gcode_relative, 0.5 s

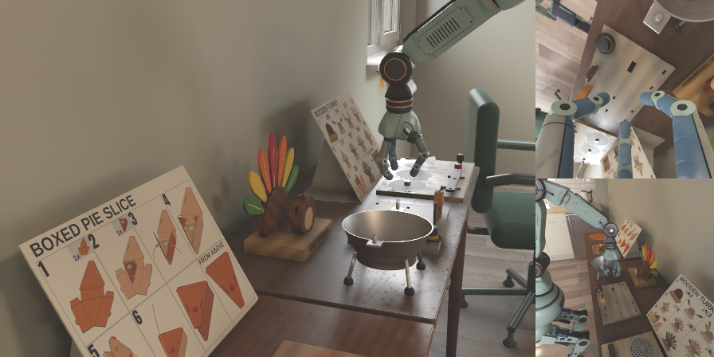R 366 -86 172, 0 -14 -99, 100 0 0, 49, tips 0 -33 146, 28 17 146, -28 17 146. Base. Camera 101 1275 560, 39 -88 -28, -92 -40 -3

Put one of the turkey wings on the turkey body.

G91 G1 X-70.5 Y-31.0 Z-38.8 A-3.4 B-0.5 C2.1 S50.4
